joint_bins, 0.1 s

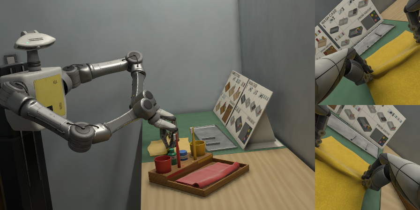R joints 60 13 -60 84 29 -74 54, 697 114 816, 1 0 -100, 93 37 1, 0, tips 16 37 135, 26 51 135, 10 55 137, -11 51 131. L joints 82 68 -112 122 32 -64 118, 625 293 817, 1 0 -100, -93 -37 -1, 0, tips 16 -38 135, 26 -52 135, 7 -54 135, -11 -51 132. Torso joints 649. Base. Camera 1405 -1667 1416, -38 90 -20, 92 37 -10

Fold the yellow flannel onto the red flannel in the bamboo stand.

132 129 132 132 132 122 127 0 128 128 128 128 128 128 128 128 128 128 128 128 136 132 127 132 136 127 124 0 128 128 128 128 128 128 128 128 128 128 128 128 129 128 128 128
